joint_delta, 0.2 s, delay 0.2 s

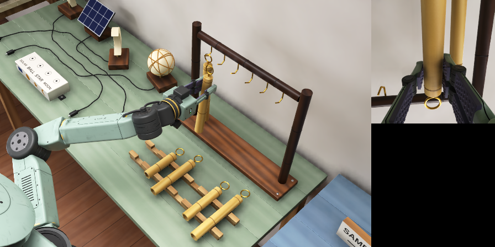R joints -59 101 65 117 139 61 116, 858 -33 268, 98 -12 -14, 12 99 2, 26. Torso joints 425. Camera 35 -533 1141, 56 39 -73, 58 -82 0

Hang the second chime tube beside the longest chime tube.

R519465522496599481465494
